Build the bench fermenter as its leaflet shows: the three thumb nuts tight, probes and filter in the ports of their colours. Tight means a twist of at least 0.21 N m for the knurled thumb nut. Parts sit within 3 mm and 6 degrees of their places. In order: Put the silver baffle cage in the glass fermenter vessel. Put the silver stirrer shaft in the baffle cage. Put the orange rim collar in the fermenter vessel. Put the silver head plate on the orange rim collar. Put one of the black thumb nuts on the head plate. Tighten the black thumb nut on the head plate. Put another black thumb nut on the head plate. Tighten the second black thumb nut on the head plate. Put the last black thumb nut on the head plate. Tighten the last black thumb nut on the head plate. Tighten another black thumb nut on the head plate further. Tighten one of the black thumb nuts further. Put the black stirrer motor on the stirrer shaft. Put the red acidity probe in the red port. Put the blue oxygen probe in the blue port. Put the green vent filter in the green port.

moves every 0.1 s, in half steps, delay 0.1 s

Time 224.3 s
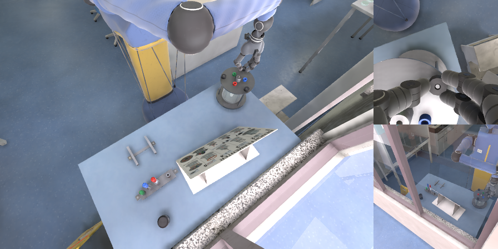C565 R583684422499600500600501504014t500481676i515517677m485517678e505575355

R503494506500578500500e500450514
R503496506500566500500e498438516
R503496504500538500500e500454514
R503494504500514500500
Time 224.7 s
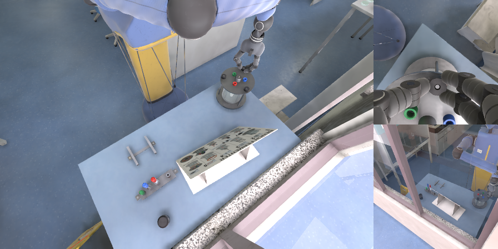C565 R583684423499600500592500460014t500481676i515517677m485516678e505566358

hold
hold
R500494502500496498500t500514494i500491497m500490496
R500494502500494498500t500505498i500497499m500497499
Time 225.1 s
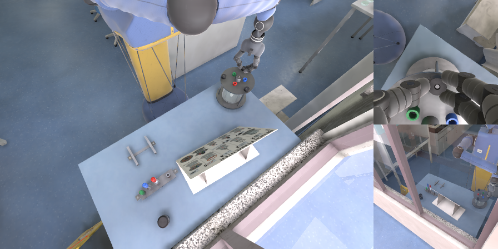C565 R583684423499600500590501457014t500481676i515517677m485516678e505564359

R502496502500492500500t500499500i500501500m500501500
R502496500500486500500t500498500i500502500m500502500
R501496496500466500500t500497500i500503500m500504500
R501496494500442500500t500497500i500504500m500505500e499478508
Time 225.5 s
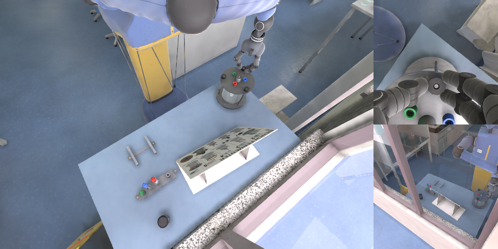C565 R584684422500600500594500465019t500477677i515519678m485518678e505564359

R501498496500420500500t500495499i500506500m500507500
R504498501500406498500t500495499i500506500m500506500e502466516
R505498503500402498500t500497500
R503498504500402500500t500500501e503462522
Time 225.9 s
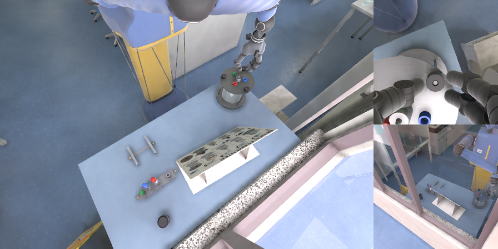C565 R585684421500600500597500525031t500471676i515525678m485525678e505557361

R503498504500402500500
R503498504500400500500e504462524
R501498506500398500500
R501498506500398498500e504462528
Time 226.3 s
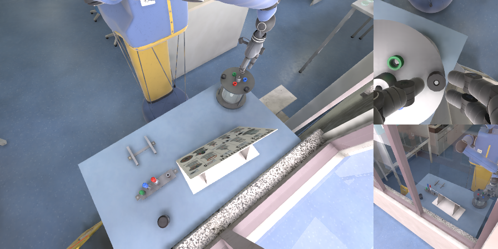C565 R585684422499600500554501584032t500472677i515526678m485526678e506549367

R501498506500398498500
R501498506500398500500e505460532
R499498506500398500500
R499498506502398500500e503460534
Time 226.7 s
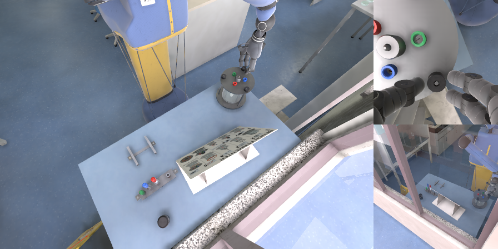C565 R586684422500600499481500598032t500472677i515526678m485526678e507540374

R497498507502398500500
R497498507500396500500
R495498505500394498500e504462542
R495498505502392498500
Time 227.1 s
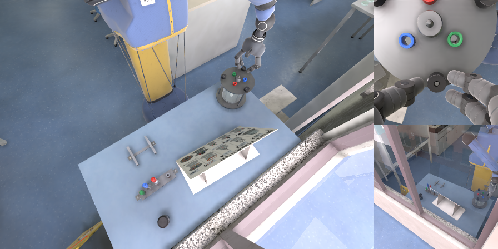C565 R585684424499600500417500556032t500472677i515526678m485526678e508531382

R492496503502394500500e503464544
R494498501500398500500e505466546
R496498501500406498500e502488516
R496496503502414500500e498498498
